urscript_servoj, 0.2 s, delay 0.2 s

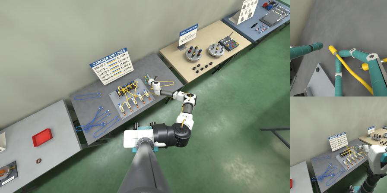R joints 56 35 -99 84 -2 -29 -98, 719 -48 18, 71 34 -62, -56 -27 -78, 28, tips 0 -47 200, 6 3 199, -6 3 200. Torso joints 501. Base. Head -2 69. Camera 33 -10 1140, 36 -1 -93, -4 -100 0
servoj([0.9691, 0.6126, -1.7255, 1.4719, -0.0358, -0.5131, -1.7052])
rq_move(215)
set_thumb([0.000, -0.047, 0.200])
set_index([0.006, 0.003, 0.199])
set_middle([-0.006, 0.003, 0.200])
set_torso([0.501])
set_base([0.000, 0.000, 0.0000])
set_head([-0.0370, 1.2000])

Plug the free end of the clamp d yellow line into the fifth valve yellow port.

servoj([0.9707, 0.6092, -1.7261, 1.4670, -0.0335, -0.5115, -1.7061])
rq_move(223)
set_thumb([0.000, -0.039, 0.200])
set_index([0.005, 0.004, 0.200])
set_base([0.000, 0.000, 0.0001])
